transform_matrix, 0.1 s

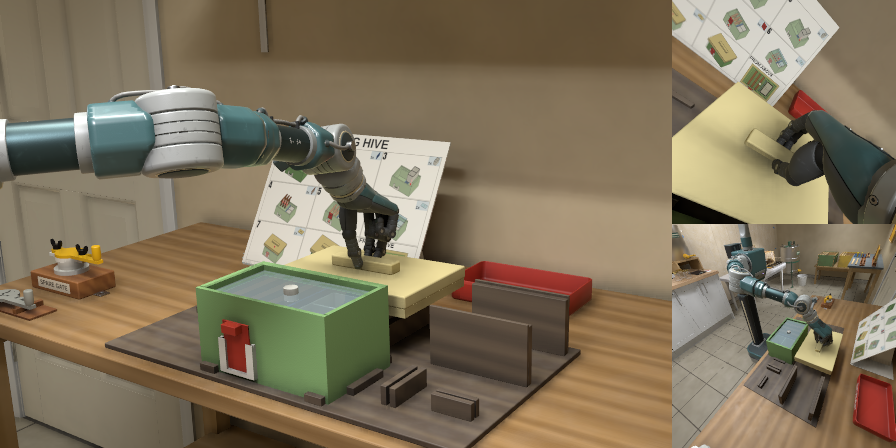R 733 -360 130, 0 -1 -100, 100 -1 0, 20, tips 15 30 124, 23 65 125, 6 65 125, -10 41 57, -22 41 52. Base. Camera -405 -1173 553, 77 59 -25, 60 -80 -4
matrix: 0.013 1.000 0.001 0.733 1.000 -0.013 -0.011 -0.360 -0.011 0.002 -1.000 0.130; gripper: 0.020; thumb: 0.015 0.030 0.124; index: 0.023 0.065 0.125; middle: 0.006 0.065 0.125; ring: -0.010 0.041 0.057; little: -0.022 0.041 0.052
base: 0.000 0.000 0.000

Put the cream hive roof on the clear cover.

matrix: 0.013 1.000 0.000 0.728 1.000 -0.013 -0.010 -0.359 -0.010 0.000 -1.000 0.183; gripper: 0.005; thumb: 0.018 0.059 0.113; index: 0.021 0.049 0.120; middle: 0.005 0.050 0.119; little: -0.021 0.042 0.051
